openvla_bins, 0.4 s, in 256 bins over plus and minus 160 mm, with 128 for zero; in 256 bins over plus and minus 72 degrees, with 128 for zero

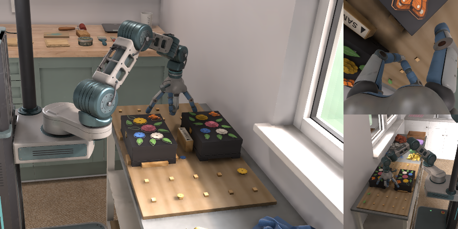R 2 -16 1822, -7 90 42, -24 -42 87, 7, tips 0 -13 156, 107 0 151, 0 13 156, -102 0 154. Base. Camera 837, 7 -91 -42

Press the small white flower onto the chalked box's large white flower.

125 92 82 128 128 128 0 128 128 128 123 128 131 128 128 128 132 128 130 128 128 128
